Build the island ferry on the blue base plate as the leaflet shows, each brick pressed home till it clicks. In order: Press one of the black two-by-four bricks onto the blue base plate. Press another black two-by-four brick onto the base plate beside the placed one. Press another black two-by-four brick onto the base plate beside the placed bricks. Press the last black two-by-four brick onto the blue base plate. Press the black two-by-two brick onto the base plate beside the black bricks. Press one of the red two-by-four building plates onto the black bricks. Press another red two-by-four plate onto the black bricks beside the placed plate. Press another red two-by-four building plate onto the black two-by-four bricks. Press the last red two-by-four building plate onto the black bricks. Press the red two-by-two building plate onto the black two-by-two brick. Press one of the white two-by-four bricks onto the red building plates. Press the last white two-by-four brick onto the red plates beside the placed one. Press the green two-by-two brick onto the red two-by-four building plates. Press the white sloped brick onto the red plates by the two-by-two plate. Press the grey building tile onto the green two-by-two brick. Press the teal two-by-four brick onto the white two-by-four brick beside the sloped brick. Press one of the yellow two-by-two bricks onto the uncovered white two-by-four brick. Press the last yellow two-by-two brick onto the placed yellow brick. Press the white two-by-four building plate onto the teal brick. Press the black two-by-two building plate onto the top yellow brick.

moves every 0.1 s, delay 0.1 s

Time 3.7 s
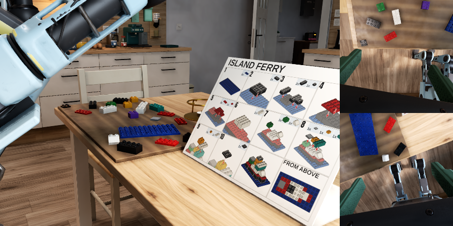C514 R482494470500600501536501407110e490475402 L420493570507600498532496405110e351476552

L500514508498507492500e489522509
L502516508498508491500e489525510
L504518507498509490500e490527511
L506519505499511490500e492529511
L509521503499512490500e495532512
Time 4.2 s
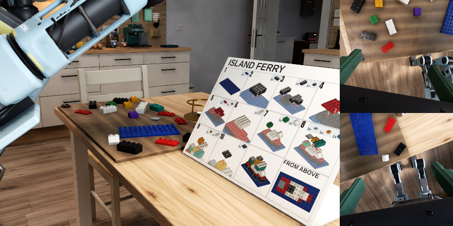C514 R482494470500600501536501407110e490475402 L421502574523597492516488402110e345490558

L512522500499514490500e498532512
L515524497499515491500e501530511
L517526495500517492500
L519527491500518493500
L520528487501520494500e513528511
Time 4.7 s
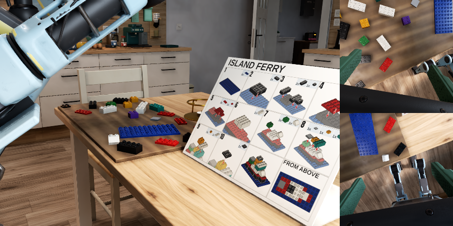C514 R482494470500600501536501407110e490475402 L429514573536592483486488402110e347506564

L521529483501522496500e516527511
L522528479502523497500e520524511
L522526477502523497500e522520509
L521524474503524497500e523517508
Re500500500 L521523471504525498500e526514507
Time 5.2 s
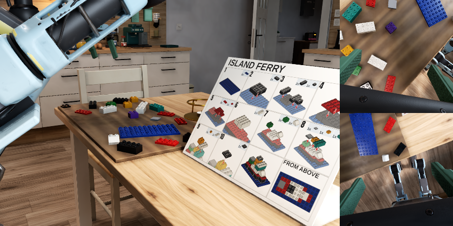C514 R482494470500600501536500407110e490475402 L441529562533590471446493416110e357519569

L521520470505525498500e527510507
Re500500500 L522518466506528497500e531506506
L520516465507528498500e530501506
L516513468508526498500e527498504
L513511470508525498500e527496502
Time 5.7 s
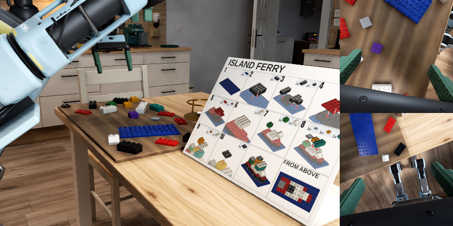C514 R482494470500600501536500407110e490475402 L452539546521593468413503451110e372521573

L511511471508524499500e528493501
L509510473508524499500e526491500
L507508476509523499500e524488499
L505507479509521499500e522487498
Re500499499 L504506481509520500500e520486497
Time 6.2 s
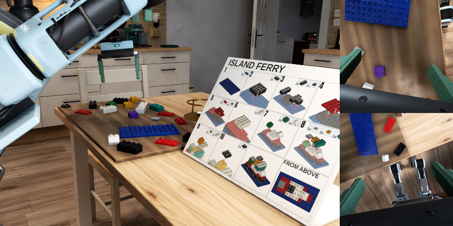C514 R482494470500600501536500407110e490475402 L458544531510597477401509495110e386516573

L502506484508518501500e518486496
L501505487508516501500e515484496
L500505490508515500500e511484496
L499504492507513500500e510487496
L499503494506511501500e510489496
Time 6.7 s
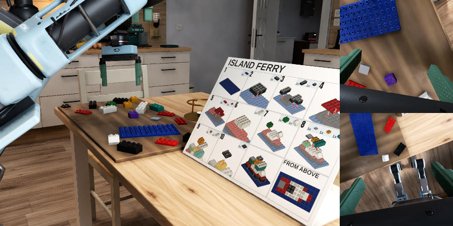C514 R482494470500600501536500407110e490475402 L458547524503599490404506527110e394508571

L499503495506510502500e508489497
L499503496505508501500e507489496
L499502498504506501500e504493498
L499500499502504500500
L499500499501502500500
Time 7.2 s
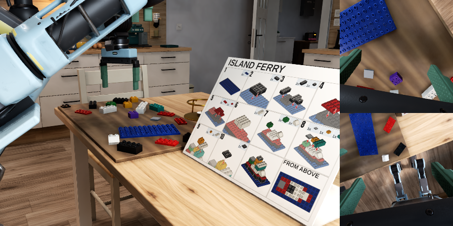C514 R482494470500600501536501407110e490475402 L458548522500600499409500542110e397504569

L500500500501501500500
hold
hold
R501500495 L501496492
R503500490 L504493482500500500468
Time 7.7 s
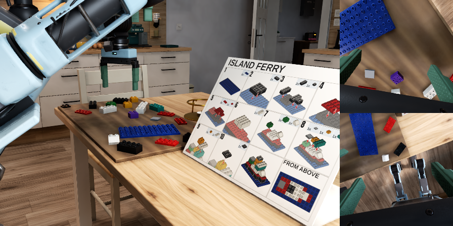C514 R482494469500600501536500407110e490475401 L458548522500600500410500543110e398503569

R506500481 L507495469e525487489
R509500473 L509501460e531486486
R511500465e510500466 L510505455e537487482
R512500461e508499460 L511506453499501500500e540489478
R513499456e507499456 L511506452e540490474
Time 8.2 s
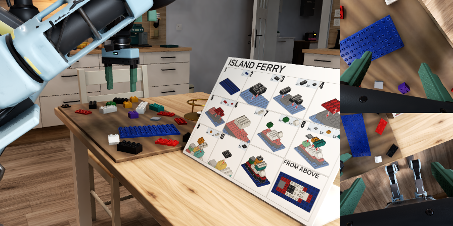C514 R486494456500600501536501407110e495476386 L463548503500600501410500544078e416496561

R514500454e505501455 L511507452500501500500e540492472
R514500453e501501454 L511509452500501500500e540494470
R514500454e498501454 L511511453e537497468
R513499456e495500456 L510514454e534499467
R512499459e492500460 L510517457499501500500e532502467
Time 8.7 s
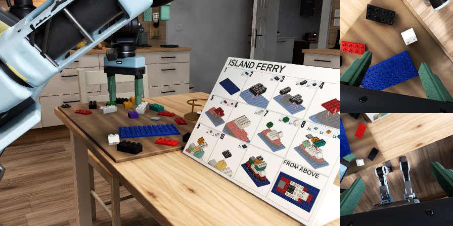C514 R494494432500600501536501407110e496476362 L469552477500600500411500545078e437493545

R511500463e491500465 L507523468
R510500470e491500472 L505526481
R506500479e493499481 L502522491
R503500487e495499488 L500516497
R502500494 L500509500
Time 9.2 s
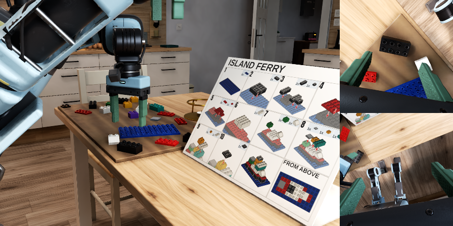C514 R500494416500600501536501407110e493476348 L472564464500600500411500546078e446498537

hold
hold
hold
L500509500500501500500
L501519499
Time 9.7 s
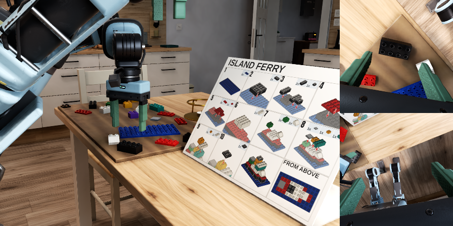C514 R500494415500600501536500407110e493476347 L472566465500600499411500546078e446499537

R500500500 L501523498501501500500
L501522498
L500520499
L500517500500500499500
L500510500
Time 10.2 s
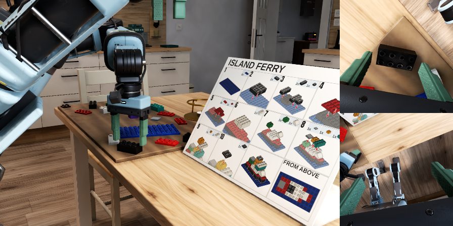C514 R500494415500600501536500407110e493476347 L473577464500600500412500547078e449505536

hold
hold
hold
L500499500500500500473
hold
hold
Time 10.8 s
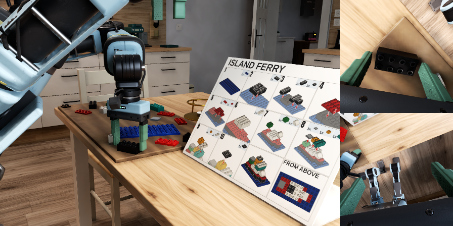C514 R500494415500600501536500407110e493476347 L472579464501600500412500547071e449506536

hold
hold
hold
L501495503500499500500
L501485508500497500500e493489506
L502480520500493500500e485487517
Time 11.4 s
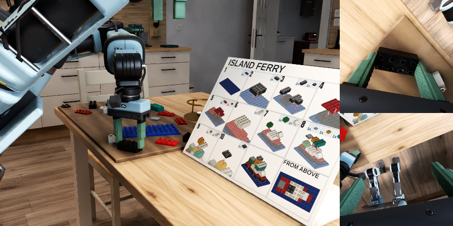C514 R500494415500600501536500407110e493476347 L473576465501600500411500545062e448504537

L504482536500487501500e477491527
L506486549499482501500e470495533
L508489555500478500500e465496536
L507492557500476500500e465500532
L507494557500475500500e465502529
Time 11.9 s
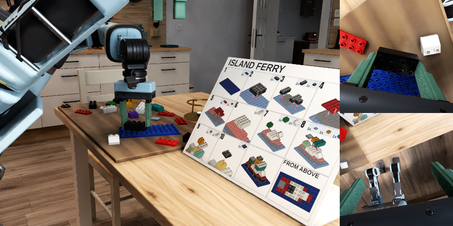C514 R500494415500600501536500407110e493476347 L475569490500600500401500513062e431501553

L507497554500476500500e469503523
L506501545501479500500
L504506532501484500500
L503511518500490500500
L501511507500495500500
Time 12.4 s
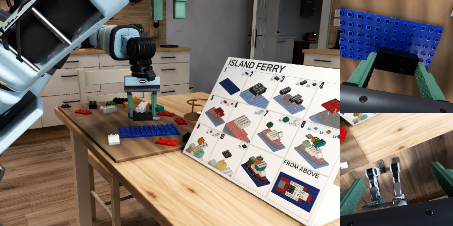C514 R500494415500600501536500407110e493476347 L477570511500600500402500479062e419504562

L501506502500498500500
hold
hold
hold
L499507496
L499513494501500500500
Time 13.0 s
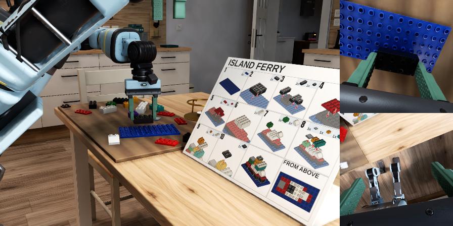C514 R500494415500600501536500407110e493476347 L478572512500600500403500477062e420505562

L500512496
L500508498
L500504500
hold
hold
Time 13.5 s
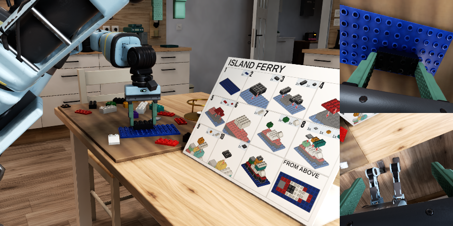C514 R500494415500600501536500407110e493476347 L478576510500600501403501477062e421507561

L499502502
L499502504
L498506504
L498510502
L498515503
L497519503e502506500
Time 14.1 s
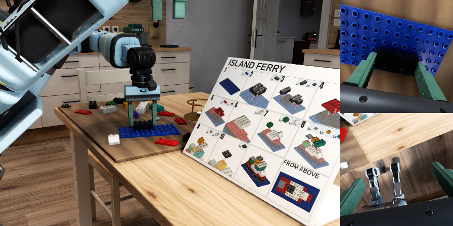C514 R500494414501600501536501407110e493476347 L477577511501600500403501477062e420508562

L497517503e501504500
hold
hold
hold
L498510503
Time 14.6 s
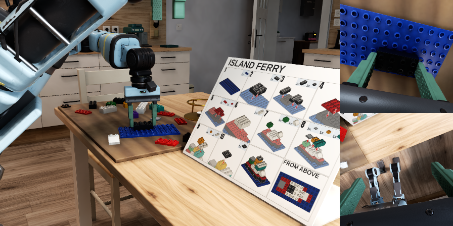C514 R500494414501600501536501407110e493476347 L477577511502600500403502477062e420507562

L499504502500499502514
L499502502
hold
hold
L499497500
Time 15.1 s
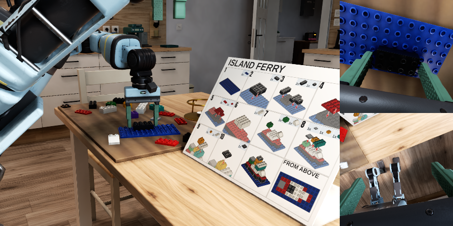C514 R500494415500600501536500407110e493476347 L477578511500600500403500476076e420507562

L499487504500501500500
L497477511500502500500
L491476527500503500500e475493511
L484482545500504500500e461498517
L481489557500506500500e453504519
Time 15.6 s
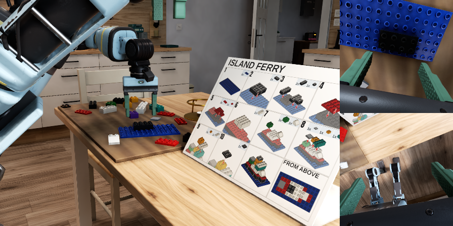C514 R500494415500600501536501407110e493476347 L473569522500600500402500481076e409505566

L480494561500507500500e451507517
L479497562500507500500
L480497562500506500500
L480499562500507501500
L480500562501507500500
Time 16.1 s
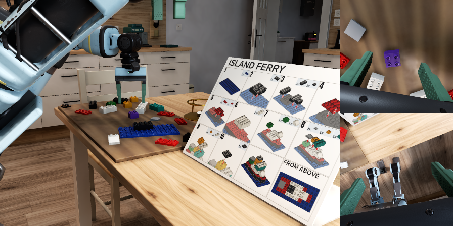C514 R500494415500600501536500407110e493476347 L461566555500600499400500493076e386511572

L480501562501507500500e471509502
L480501561501507500500e477504500
L480501562501507500500
L480502562501507500500
L480503562500507500500
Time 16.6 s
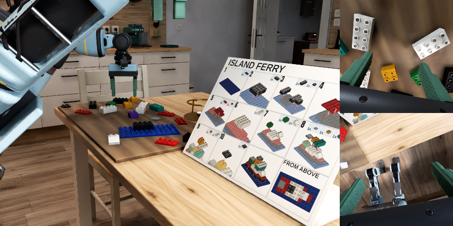C514 R500494415500600501536500407110e493476347 L450567588500600500400500506076e374515572

L481504561500507500500
L483506553501506500500
L487507543501505500500
L492510528501503500500
L496512515501502500500
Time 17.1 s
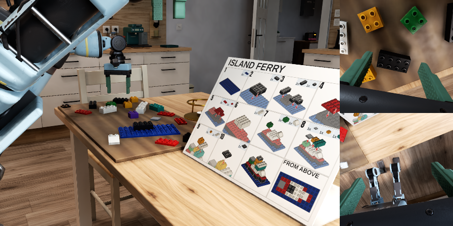C514 R500494415500600501536500407110e493476347 L440570613500600499401500516076e375517573

L499509506
hold
hold
hold
L505505501
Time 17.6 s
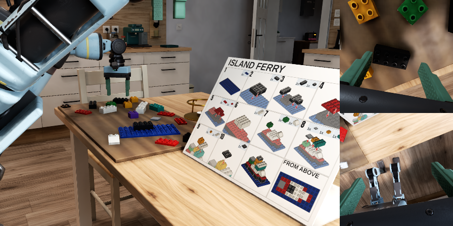C514 R500494415500600501536500407110e493476347 L440573615500600500401500517076e375517573

Re500500500 L509511502501501499500e509497500
L508515502
L503514501
L500510500
hold
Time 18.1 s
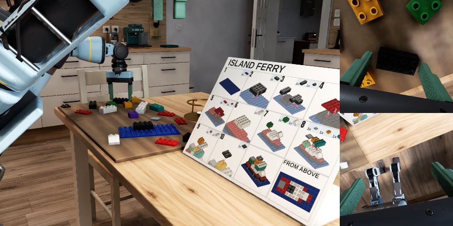C514 R500494415500600501536500407110e493476347 L443579616500600501402500518076e378517573

hold
hold
L500499500500500500475
hold
L500500500
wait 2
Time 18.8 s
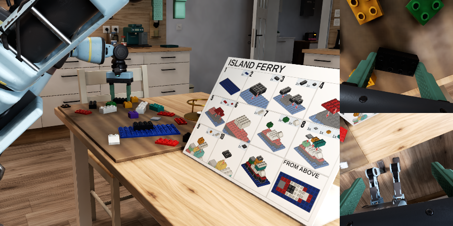C514 R500494415500600501536500407110e493476347 L443579616501600501402500518062e378517573

hold
L500496500
L500487500
L502479492500499500500
L506476478499498500500
L512479462499496501500
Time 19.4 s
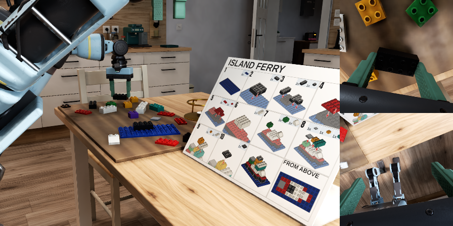C514 R500494415500600501536500407110e493476347 L444571611501600501401501516062e376516573

L516486448500494501500
L518492439500494500500
L518495436499494500500e504495499
L519497436499494500500e512493500
L520497435499493500500e515490499
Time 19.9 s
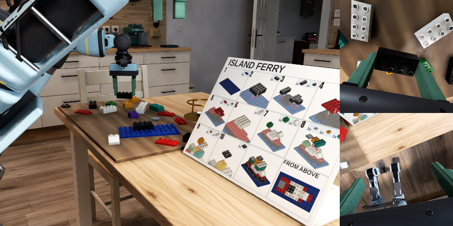C514 R500494415500600501536500407110e493476347 L454566581500600501400500505062e377514572

L520498434499493500500
L519497435499494501500
L519498436499494501500
L520499435499493500500e536488494
L519499436499493500500e539486491
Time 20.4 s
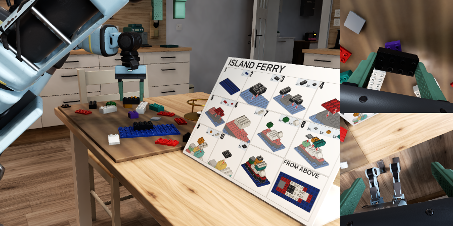C514 R500494415500600501536500407110e493476347 L465565546500600501400500493062e392509571

L519499435499494500500e544486487
L519500436499494500500e547488483
L520501436499494500500e548487479
L518502441499494500500e546488476
L515504450500494500500
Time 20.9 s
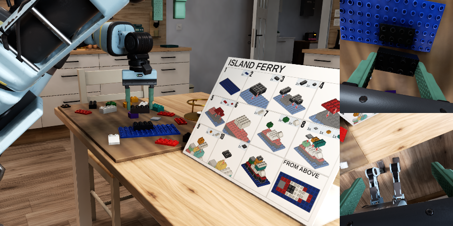C514 R500494415500600501536500407110e493476347 L476565513500600500402500481062e417501562

L511507464499496500500
L507511478499497500500
L504510490
L501506497
hold
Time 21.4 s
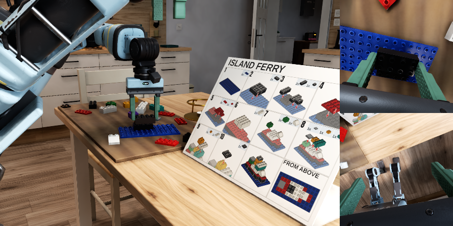C514 R500494415500600501536500407110e493476347 L480570502499600500403499477062e427502557

hold
hold
L500506500501500499500
L499513501
L499514502
L500511503
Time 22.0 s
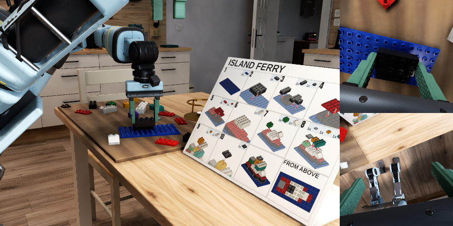C514 R500494415500600501536500407110e493476347 L480573502500600500403500477062e427504557

L499509502
L500507501
L500503501
hold
hold
